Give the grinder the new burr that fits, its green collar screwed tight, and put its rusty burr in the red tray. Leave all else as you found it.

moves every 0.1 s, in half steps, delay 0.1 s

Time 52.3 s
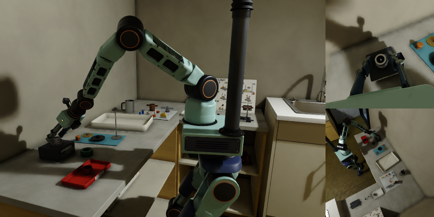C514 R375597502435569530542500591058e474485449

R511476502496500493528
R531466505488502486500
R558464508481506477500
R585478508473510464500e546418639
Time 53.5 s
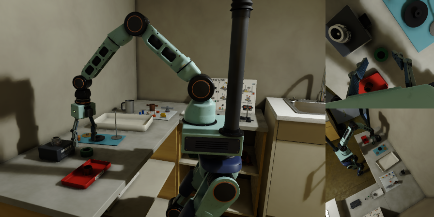C514 R408605506498600501561500579086e474477494

R504506501
R501502501499500499500
R500502500
hold
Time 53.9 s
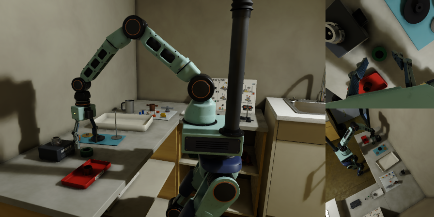C514 R409606506500600500561500579086e474478495

hold
hold
R499510499500500500488
R499524499
R499540499
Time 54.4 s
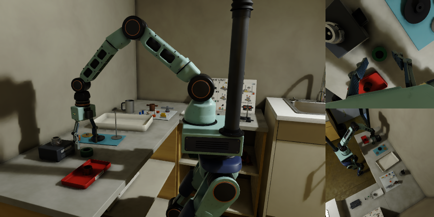C514 R409608506500600500561500579083e472479495

R499546499
R500540500
R500526500
R500510500
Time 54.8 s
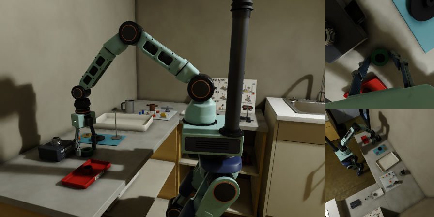C514 R409617506500600500561500579074e469484496

hold
hold
R500500500501500501468
hold
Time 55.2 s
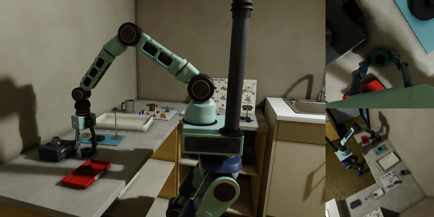C514 R409617506500600500561500579072e469484496

hold
hold
hold
hold
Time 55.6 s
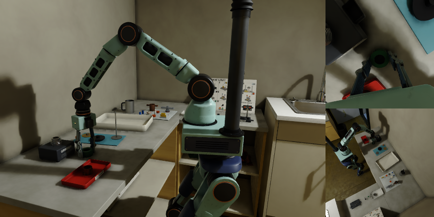C514 R409617506499600500561500579056e469484496

R500496500
R500490500
R500480500
R500468500
R500466500
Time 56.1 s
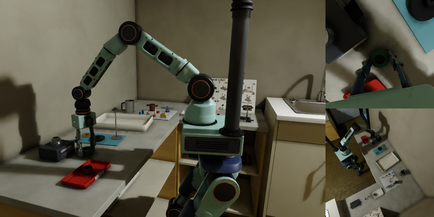C514 R409614506499600500561500579056e471481496

R503474500
R500484500
hold
hold
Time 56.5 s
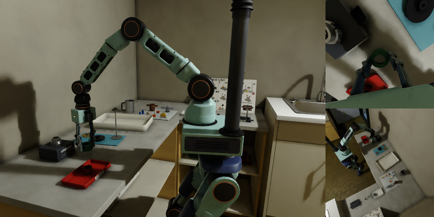C514 R409609506499600500561500579056e472479495

hold
R496486499499496499500
R490468499499490499500
R479442499500480500500e513482495
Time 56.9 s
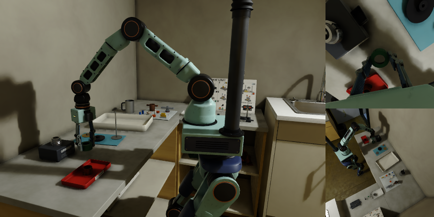C514 R408607505500600500559500581056e473478496

R469422498500470500500
R457420496500466500500
R445432495500466500500
R425456493500464500500e474536516
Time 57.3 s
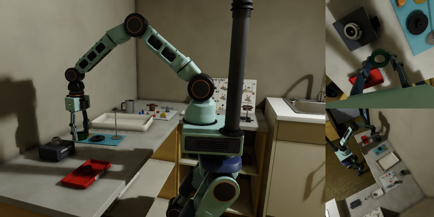C514 R401591505500600500540500592056e475476496

R409484492500464500500e456566527
R404506492500466500500e444588524
R409516492499468501500e444602527
R433518492500478503500e460586528
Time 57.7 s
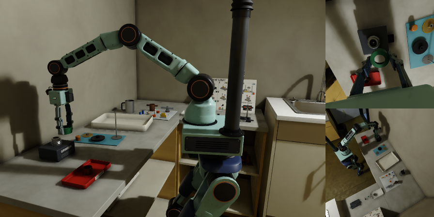C514 R382588503501600500515500599056e463495501

R459512500500488503500e478560523
R479506499500494503500e491532516
R492504500
R497502500500498500500
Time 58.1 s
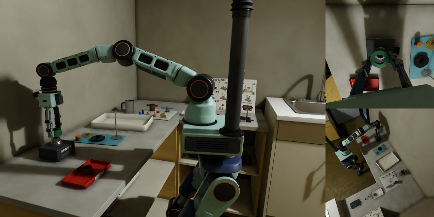C514 R374591503500600500506500600056e460503505

R499500499
hold
hold
hold
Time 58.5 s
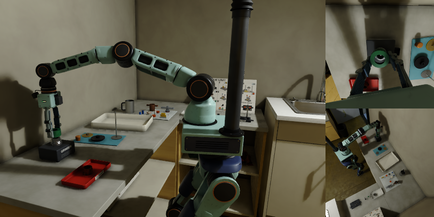C514 R374591502500600500506500600056e460504504

R501504501
R503510503
R504518501
R504522501
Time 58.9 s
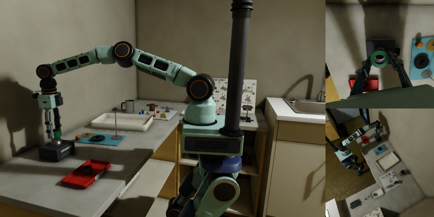C514 R374592503500600500506500600056e460504505

R501524501
R501524501499500501500
R500520500
R501512499499504501500
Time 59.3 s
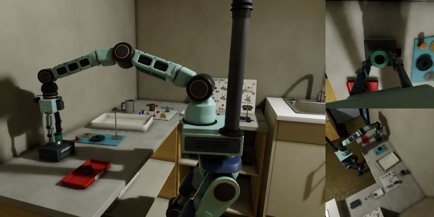C514 R375598503500600500506500600057e460505506

R498508496500518500500
R500508497500538500500
R500508497500570500500
R500508497500596500500
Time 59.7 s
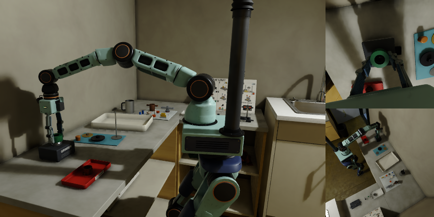C514 R375598503499600500535500594056e460504505

R500508497500610500500
R500508497499618499500
R500508497500620497500
R500508497501618499500
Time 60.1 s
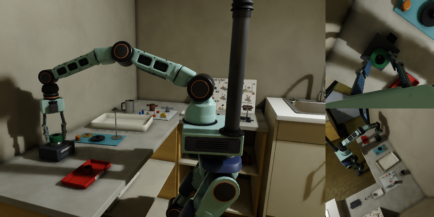C514 R375598503499600500593501537056e459503501

R500508497501620499500
R500508497500618497500
R501508499501618499500
R501508499501622499500
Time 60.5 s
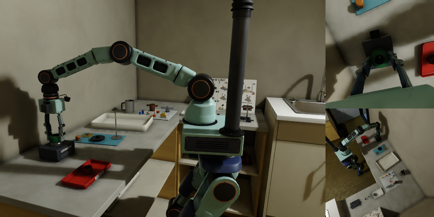C514 R374598503499600500587501451056e459502497

R501508499499620499500
R501508499499620499500
R501508499500620497500
R501508499500618497500
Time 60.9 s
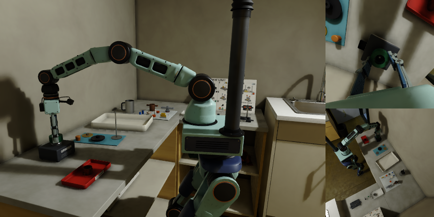C514 R374598503499600500518500402056e458502493

R501508499500622497500
R501508499500622497500
R501508499500620500500
R501508499500620500500
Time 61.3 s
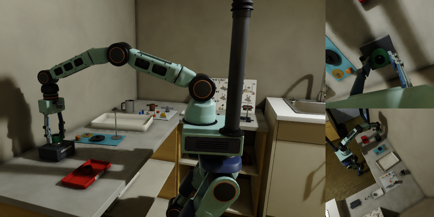C514 R374598503499600500435499424056e458503489

R501508499500620497500
R501508499500620497500
R501508499501622499500
R501508499501620499500
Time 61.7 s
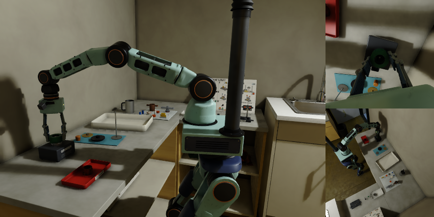C514 R374598503499600500400499502056e457503485

R501508499501620499500
R501508499500622497500
R500508497500618497500
R500508497500618497500
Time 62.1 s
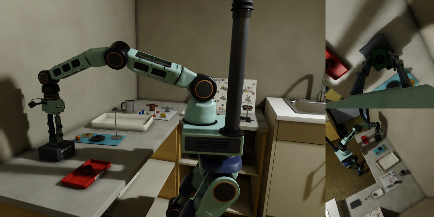C514 R375598503499600500438500578056e457505481

R500508497500618497500
R499508499501610499500
R500508500500584500500
R500508500500556500500
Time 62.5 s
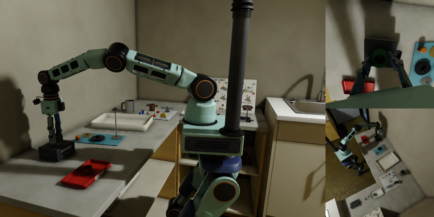C514 R375598503499600500509500600056e456506478

R500508500500530500500
hold
hold
R500508500501500499511
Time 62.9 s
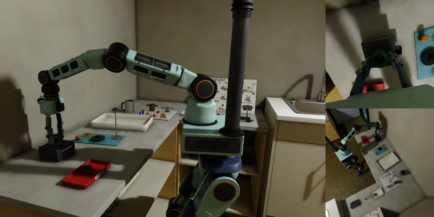C514 R375598503499600500522500598056e456506477

hold
hold
hold
R500498500500498500500
